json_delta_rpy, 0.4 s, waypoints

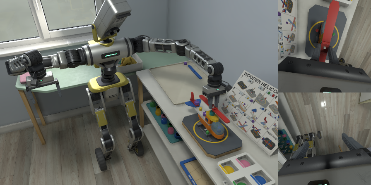R 330 -399 339, 0 0 -100, 0 -100 0, 110. L 613 391 199, 17 -2 -98, -9 -100 0, 25. Base. Camera 1280 -310 917, -76 32 -57, 41 91 -4

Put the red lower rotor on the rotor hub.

{"left": {"position": {"x": 0.5, "y": 0.8, "z": -11.2}, "grip": 0.00}, "base": {"forward": 0.3, "left": 0.0, "turn_left": 0.0}}
